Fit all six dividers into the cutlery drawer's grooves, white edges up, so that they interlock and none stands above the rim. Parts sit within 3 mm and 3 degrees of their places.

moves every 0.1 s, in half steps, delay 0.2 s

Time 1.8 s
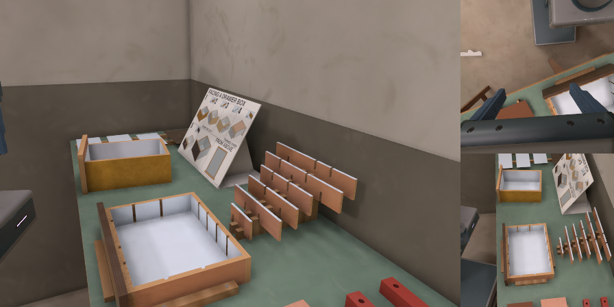C519 R417539350500600499489501599110e334460375

hold
B503500505
B512500518
B523501537
R506502502 B533502553
B539502562
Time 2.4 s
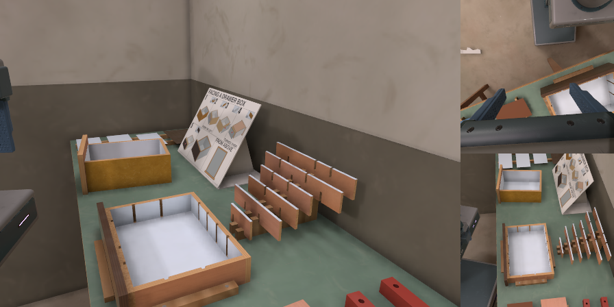C519 R421539353501600500485500599110e337460375

R501500503 B542502563
B541502562
B536502556
B527501543
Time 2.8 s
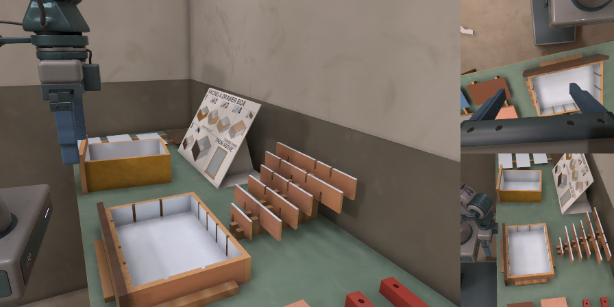C519 R444539373500600500467500595110e355459378

B516501525
R497498497
hold
hold
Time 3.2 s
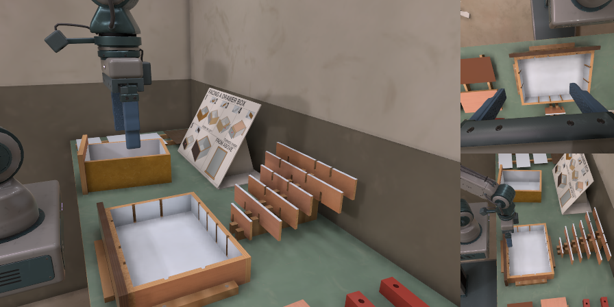C519 R455540387500600499457501590110e369459383

hold
hold
hold
hold
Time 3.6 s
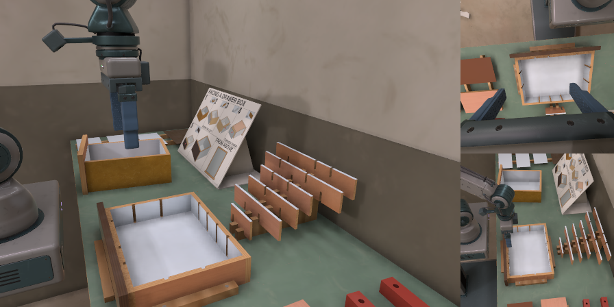C519 R455539386500600500457501590110e368460383

R500492500e500494500
R500478500e500478500
R500464500e500464500
R500458500e500458500
R500464500e502460501
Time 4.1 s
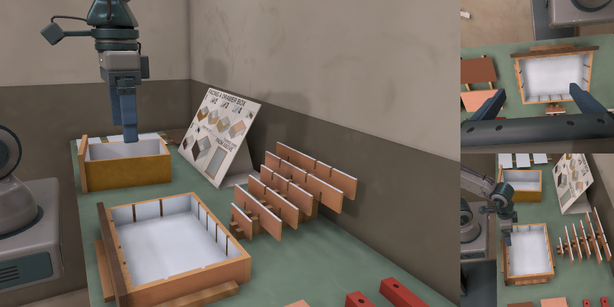C519 R454536386500600500457501590110e368458383

R500476500e502472501
hold
hold
hold
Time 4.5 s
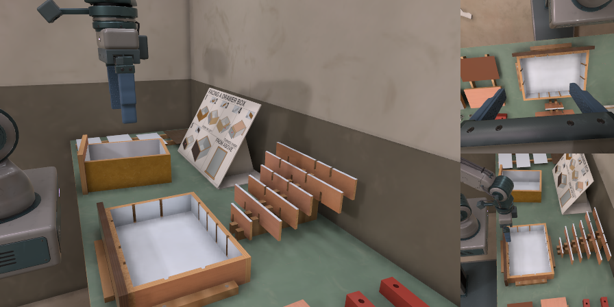C519 R455529387500600500457501590110e368449383

hold
R526514517500514500460
R553528537500530500460
R571536552500538500460
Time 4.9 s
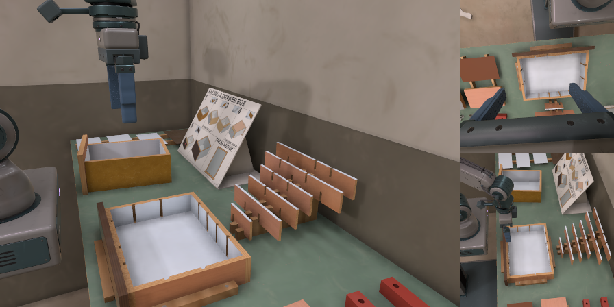C519 R455530387500600500458500591108e368449383

R575538553500542500460
R575538553501544498463
R579540554501544498500
R579540554500542500500
